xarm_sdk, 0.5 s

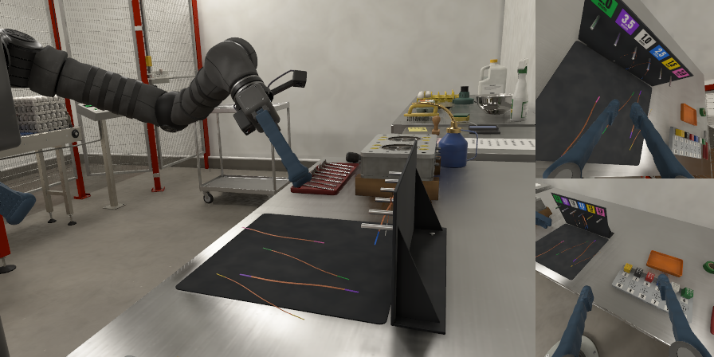R 494 -332 193, 74 18 -65, 37 -92 17, 124. L 703 68 131, 53 -41 -74, -2 -88 47, 22. Camera 805 -610 299, -22 95 -25, 98 21 -5
right.set_servo_cartesian([494.5, -332.2, 192.6, 165.6, -48.2, 32.7])
right.set_gripper_position(850)
left.set_servo_cartesian([702.8, 68.4, 130.8, 147.7, -28.7, 15.2])
left.set_gripper_position(151)

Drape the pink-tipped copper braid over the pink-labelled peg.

right.set_servo_cartesian([494.5, -332.3, 192.6, 165.5, -48.1, 32.6])
left.set_servo_cartesian([651.7, 106.3, 83.5, 141.1, -10.9, 33.2])
